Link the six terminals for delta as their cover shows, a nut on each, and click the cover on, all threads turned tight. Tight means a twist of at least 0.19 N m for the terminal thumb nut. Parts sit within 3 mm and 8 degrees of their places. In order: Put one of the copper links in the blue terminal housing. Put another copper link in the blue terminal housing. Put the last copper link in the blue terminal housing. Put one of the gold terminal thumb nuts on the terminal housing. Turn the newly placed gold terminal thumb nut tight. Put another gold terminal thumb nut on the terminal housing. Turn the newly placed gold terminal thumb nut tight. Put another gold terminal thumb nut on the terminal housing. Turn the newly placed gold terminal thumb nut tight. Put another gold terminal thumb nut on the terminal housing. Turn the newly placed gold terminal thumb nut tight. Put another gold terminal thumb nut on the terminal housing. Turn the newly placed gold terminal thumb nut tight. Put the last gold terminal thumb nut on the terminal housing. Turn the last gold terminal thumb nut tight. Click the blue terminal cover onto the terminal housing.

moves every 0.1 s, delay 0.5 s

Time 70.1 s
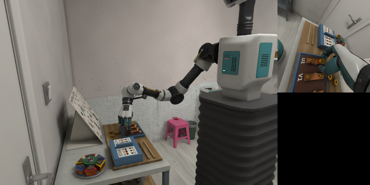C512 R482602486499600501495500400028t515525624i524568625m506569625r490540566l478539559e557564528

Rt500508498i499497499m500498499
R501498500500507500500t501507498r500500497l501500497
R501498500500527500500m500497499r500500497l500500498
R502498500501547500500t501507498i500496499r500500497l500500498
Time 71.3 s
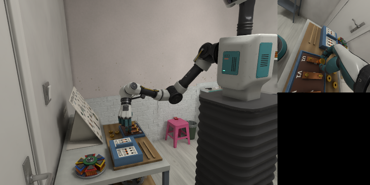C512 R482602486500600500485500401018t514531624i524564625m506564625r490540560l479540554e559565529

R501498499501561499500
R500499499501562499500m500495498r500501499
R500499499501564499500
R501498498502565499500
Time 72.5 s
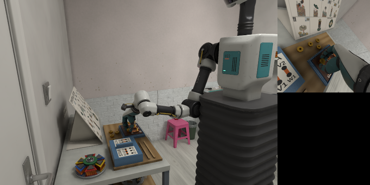C512 R482602485500600498448501585018t515531624i524564625m506563625r490542556l478542551e571573485

R502497499500488500500t501494500i500507500m500507500r500499502l500499501
R502496499500464500500t501494500m500506500r500497503l501498505
R503497499500445500500r500499506l500499504
R503497500501437500500r500499504l501498504
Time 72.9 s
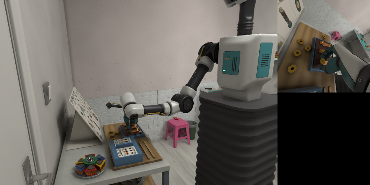C512 R482602485499600500512500599019t514530624i524564625m506564625r490542556l478542551e557564480

R503497500501436501500r500500503l500499504
R502498500501435501500r500500502l501499504
R501498501501435501500r500500502
R501499501500435500500r500500502
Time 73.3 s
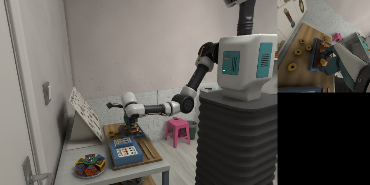C512 R482602485500600499496501600031t515524624i524571625m506570625r490541558l478541552e560566481

R501498500500437500500r500500502l500500501
R501499499500439500500r500500502
R501499499500440501500
R500499499499440500500
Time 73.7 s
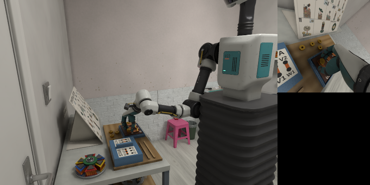C512 R483602485500600499423500564034t515522624i524571625m506571625r490540563l479539558e576576490

R500499500499441499500
R500498500500440499500
R500499500500440499500
R500498500499439499500t500504500i500498500m500499500l500500499
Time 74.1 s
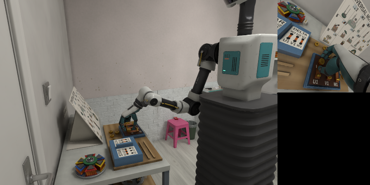C512 R483602485500600500401500485034t515522624i524571625m506571625r490540565l479539559e579578511

R499499500499438499500i500496500m500496500l500501500
R500499500500439499500t500503500m500497500
R500499499500439499500i500498500m500499500l500500501
R501498498500456499500t500503500i500496500m500496500
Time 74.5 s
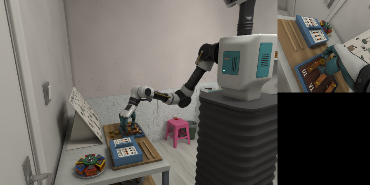C512 R483602486499600501441500419034t515522624i524571625m506571625r490540566l479539560e569570530

R502497498499478499500i500496500
Rt500503500i500495500
Rt500503500i500495500m500496500
Rt500503500m500496500
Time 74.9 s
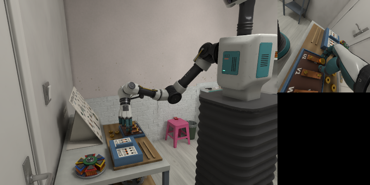C512 R482602486499600500517500401028t515526624i524568625m506568625r490540566l478539559e552562524

Rt500501501i500501500m500499501
R501498499501502500500t500503499i499498499m500499499l501500499
R501499500501519500500t501508498i499495498m500498498r500501498l501500497
R501499501501540500500t501511497i499493498m500496498r500500497
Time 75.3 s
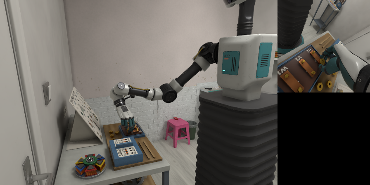C512 R482602485500600499554499416022t515528624i524564625m506565625r490540566l478539560e544558514

R502498501500556500500t501510497r500500497l501500497
R502498500499561500500i499492498m500495498r500500497l501500497
R502498499499562501500r500500497
R502498499499562501500i498492498m500494498r500500497l500500498
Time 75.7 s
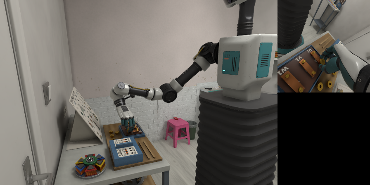C512 R482602485500600499553500415020t515529625i524564626m506564626r490540566l479539560e544558514

R502498499500562501500i498493498r500500497l500500498
R502498499500561500500
R501498499500559500500r500501497l500501498
R501498499500559500500
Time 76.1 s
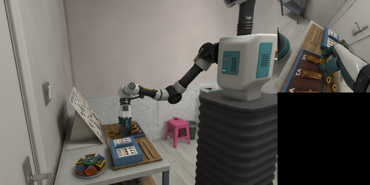C512 R482602486500600501494501400017t515531624i524563625m506564625r490540562l479539556e557564528

R501498499501560500500
R501498499501562500500
R501498499501564500500t503509498r499501499l500501499
R501498498501565500500
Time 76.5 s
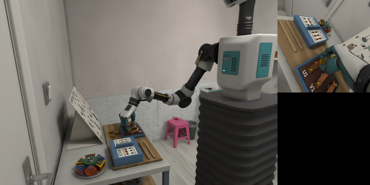C512 R482602485500600500424500435017t514531624i524563625m506563625r491540559l479539553e573573527

R501498498501565500500
R501498498501565499500t501510497m500496498r500502499l500501499
R500498498501565499500
R500498499501565499500
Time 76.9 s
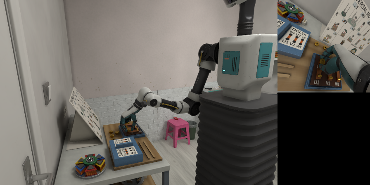C512 R482603485500600499400501508017t515531624i524563625m506563625r491541557l479540552e580579505

R501498499501559499500t502507498i499495499m500497499
R501497499501539499500t501502500i500499500m500499500r500499500
Rt501499500i500502500m500501500
R501498499500504500500t501497500i500504500m500503500
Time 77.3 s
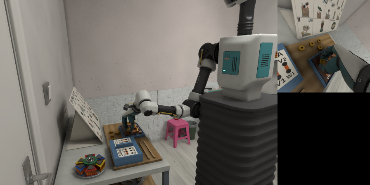C512 R482603485500600498440501580017t516530624i524563625m506563625r490542556l478541551e573574487

R502498499500496500500t501495500i500507500m500505500r500500501l500499501
R502497499500475500500t501493500i500508500m500508500r500500503l500498504
R502496499500452500500t500495500m500505500r500499503l501497504
R503496500500439500500i500502499r500498506l501499505
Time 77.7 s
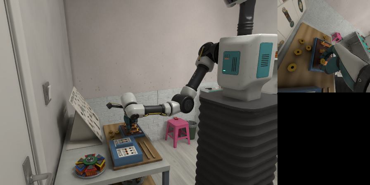C512 R482603485499600500510500600018t514530624i524563626m506563625r490543556l478542550e557564480

R503497501500436501500i499500500r500500504
R502498501501435501500r500500503l500500502
R501498501501435501500r500500502l500500502
R501498500501435501500r500500502
